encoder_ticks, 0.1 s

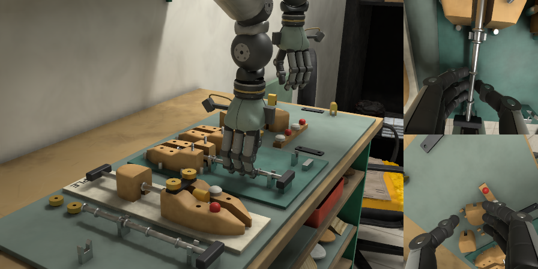R joints 116 55 -129 106 -69 9 -9, 503 -349 1036, 0 1 -100, -84 54 0, 38, tips 0 -29 145, 23 28 147, 0 27 147, -23 28 147. L joints 95 14 -115 109 -66 -4 -86, 430 39 947, 2 0 -100, 2 -100 0, 4, tips 0 13 145, 23 -11 147, 0 -8 146, -23 -9 146. Torso joints 845. Base. Camera 52 790 1320, 51 -79 -34, -84 -54 1
3367,2671,585,3255,1260,2155,1944,38,0,-29,145,23,28,147,0,27,147,-23,28,147,3128,2213,737,3290,1297,1999,1070,4,0,13,145,23,-11,147,0,-8,146,-23,-9,146,845,0,0,2048

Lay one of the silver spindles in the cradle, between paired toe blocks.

3367,2671,585,3255,1260,2155,1943,39,0,-30,145,23,28,147,0,28,147,-23,28,147,3127,2212,736,3288,1298,1999,1066,0,0,-5,136,23,1,142,0,1,142,-23,1,142,845,0,0,2048
